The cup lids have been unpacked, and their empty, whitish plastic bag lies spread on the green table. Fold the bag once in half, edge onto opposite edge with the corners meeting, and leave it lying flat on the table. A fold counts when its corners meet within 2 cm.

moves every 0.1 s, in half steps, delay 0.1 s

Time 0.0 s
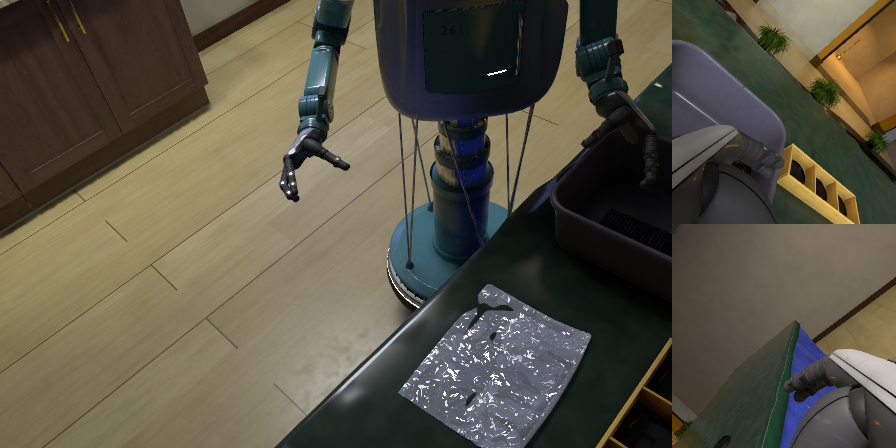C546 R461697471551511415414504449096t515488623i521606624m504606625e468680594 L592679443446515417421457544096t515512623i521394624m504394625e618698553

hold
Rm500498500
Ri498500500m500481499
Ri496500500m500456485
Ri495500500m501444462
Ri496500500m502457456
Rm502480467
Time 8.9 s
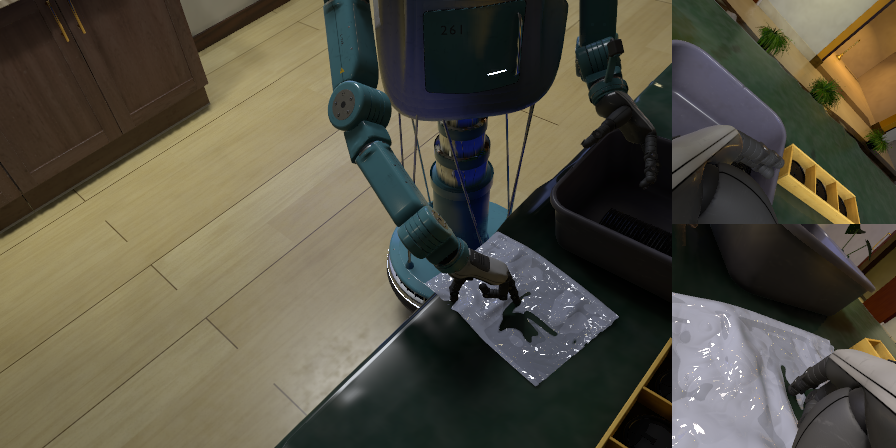C546 R534734417500600500599500485067t515493623i515606624m506544574e485666481 L592679443446515417421457544096t515512623i521394624m504394625e618698553

R498502516500482500500
R498502506502494501500
hold
hold
R499502502500500500500
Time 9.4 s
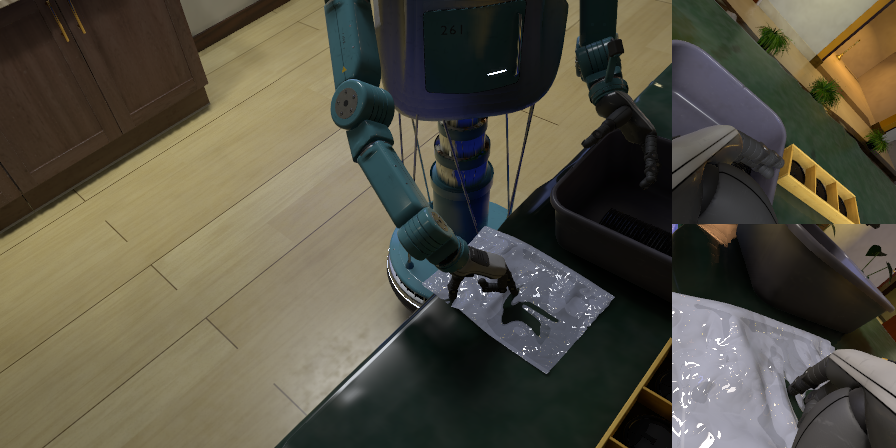C546 R534734420500600500600500499067t516492623i515606624m506544574e486665480 L592679443446515417421457544096t515512623i521394624m504394625e618698553

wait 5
Rt502500500
hold
hold
hold
hold
Rt500500501
hold
Ri500499500
Rt500500499
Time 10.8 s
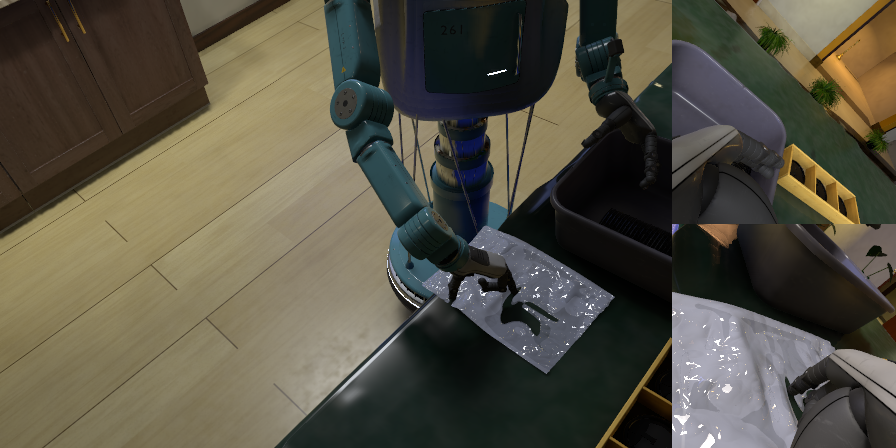C546 R534734421500600500600500500067t516492624i515606624m506544574e486665480 L592679443446515417421457544096t515512623i521394624m504394625e618698553

Rt500500499i500501500
Ri500501500
hold
Rt500501500
Rt500501501
hold
Ri500499500
Rt499500500
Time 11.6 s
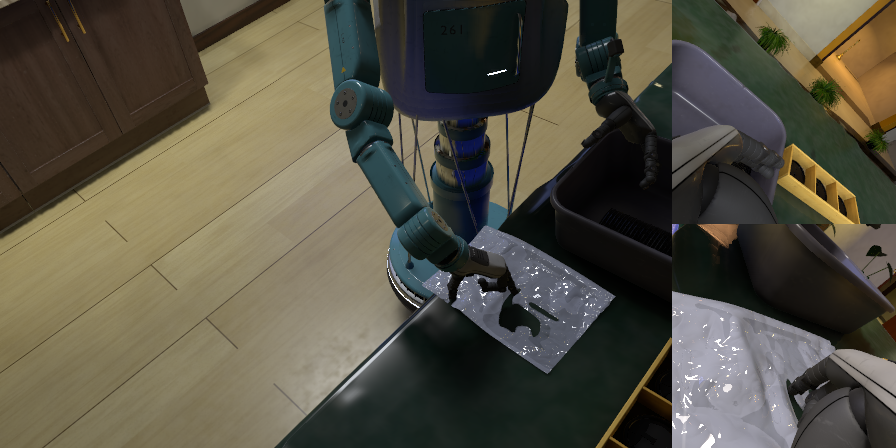C546 R534734421500600500600500499067t516492623i515606624m506544574e486665480 L592679443446515417421457544096t515512623i521394624m504394625e618698553

hold
hold
hold
hold
R497472503499506491500t499509503i500490503
R493440508498512480500t498509503i499488503e414526522
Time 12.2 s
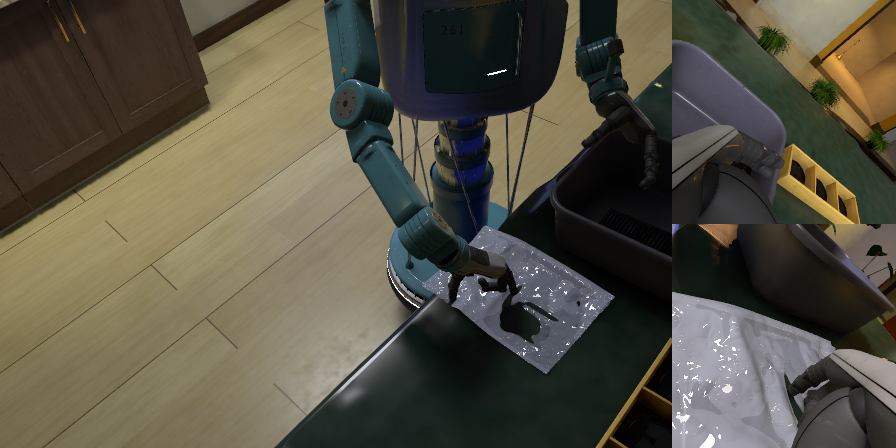C546 R534734421500600500600500499067t516492623i515605623m506544574e486665480 L592679443446515417421457544096t515512623i521394624m504394625e618698553

R485432518497518473500t499505502i500492502e398532536
R481444529495520471500t500499500i500499500
R478454539496520469500t500497499
R476462544496520469500
R474472548496520469500t500499499
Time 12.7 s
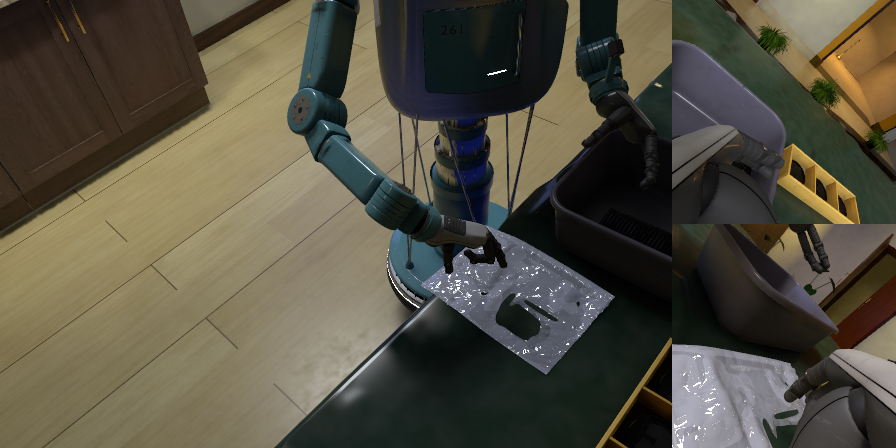C546 R531719427523597494596477484058t515497625i515597626m506544574e463674491 L592679443446515417421457544096t515512623i521394624m504394625e619698553

R474478548496522469500
R475488546496522469500
R478496545496520469500
R477504547496520469500
R477508547496520469500
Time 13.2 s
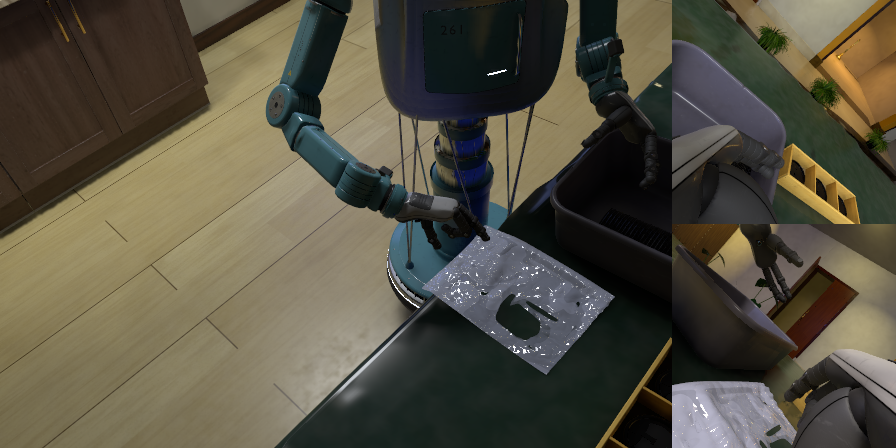C546 R525715439546588484582452468059t515497624i515597626m506544574e448682511 L592679443446515417421457544096t515512623i521394624m504394625e619698553

R477514547496520469500
R478518543496520469500
R482522534496522469500
R487528525495522471500
R491554514496520475500
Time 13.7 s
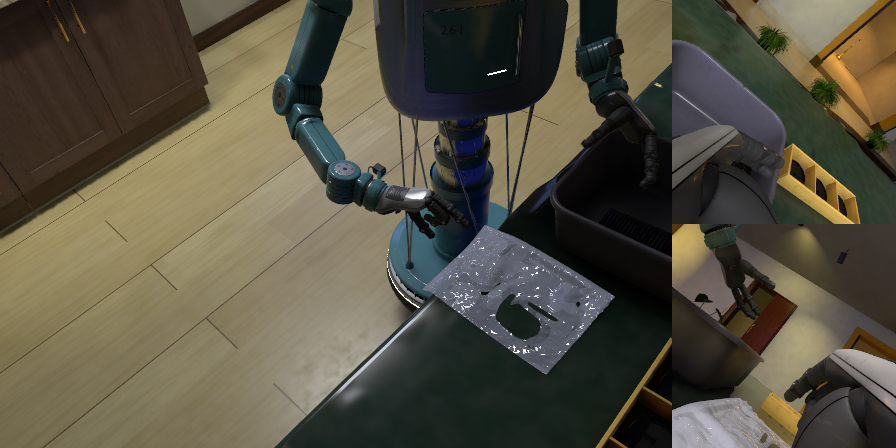C546 R520718449564571471558431457059t515497624i515597626m506544574e448690534 L592679443446515417421457544096t515512623i521394624m504394625e619698553

R496582505497516478500
R506580494498510487500
R516558484499504496500
R524532475
R530516470
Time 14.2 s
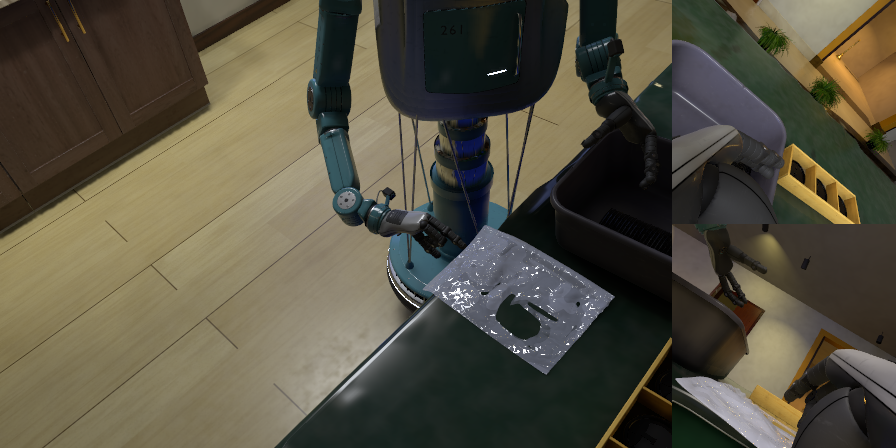C546 R522734448570562463544423453059t515497624i515597626m506544574e465698540 L592679443446515417421457544096t515512623i521394624m504394625e618698553

R531506466
R530504468
R527502471
R524500475
R515498482
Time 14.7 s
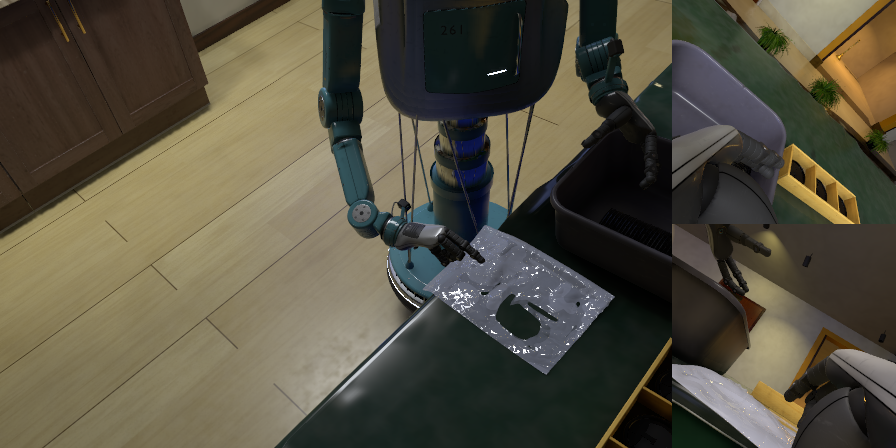C546 R529736441570562464544423453059t515497624i515597626m506544574e471698531 L592679443446515417421457544096t515512623i521394624m504394625e618698553

hold
hold
hold
R497498501500502500500t500504500i500497500
R497496501500504500500t500505500i500496500
R497494501e492500506
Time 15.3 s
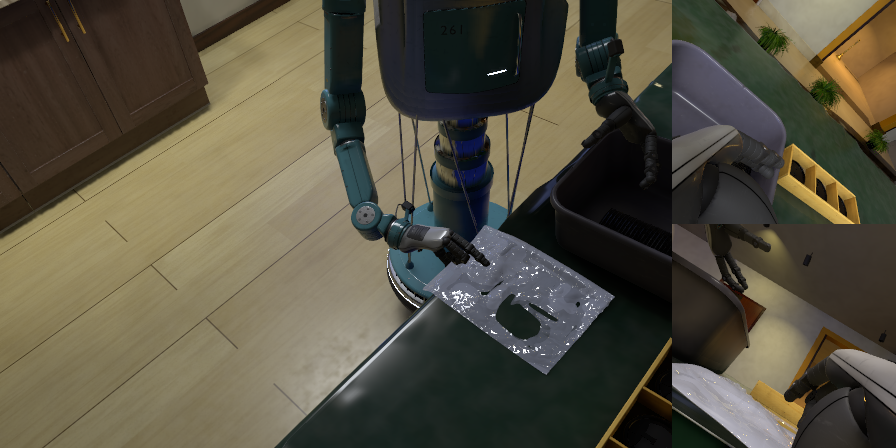C546 R531735439569562463544423453058t515497624i515596626m506544574e473698529 L592679443446515417421457544096t515512623i521394624m504394625e618698553

R497494501t500504500i500497500e489500502
R497496503t500504500i500497500
R497496503t500504500i500497500
R497498503t500504500i500497500
R497500503t500504500i500497500
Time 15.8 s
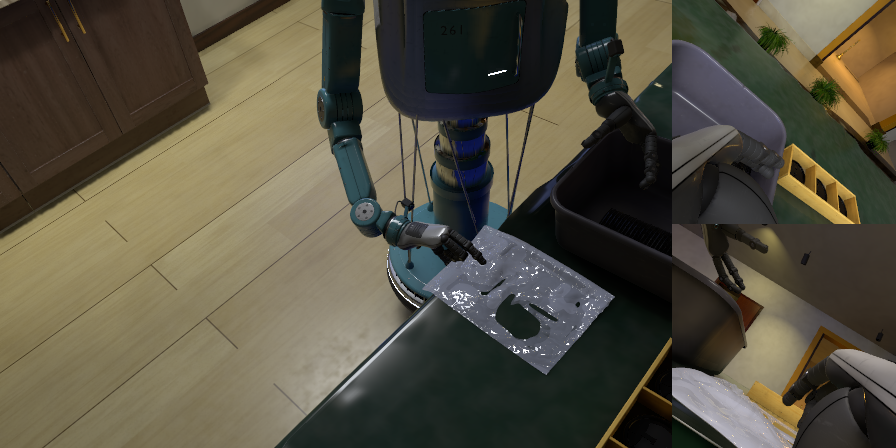C546 R530734439569562463544423453049t515504625i515591626m506544574e471698531 L592679443446515417421457544096t515512623i521394624m504394625e618699553

R497500503t500504500i500497500
R497498503t500504500i500497500
R497500503t500504500i500497500
R497500503i500497500
R497500503t500503500i500497500
